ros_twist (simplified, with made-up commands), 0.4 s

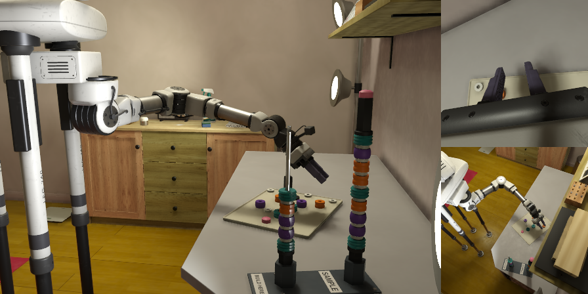R 908 89 129, 67 -31 -68, -42 -91 1, 35. Base. Camera 583 -1172 499, 0 98 -21, 100 -1 -1

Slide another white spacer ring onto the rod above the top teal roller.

twist: {linear: {x: 0.120, y: 0.204, z: -0.071}, angular: {x: 0.00, y: -0.01, z: 0.94}}
gripper: {position: 0.035}
cmd_vel: {linear: {x: 0.000, y: 0.000}, angular: {z: 0.000}}
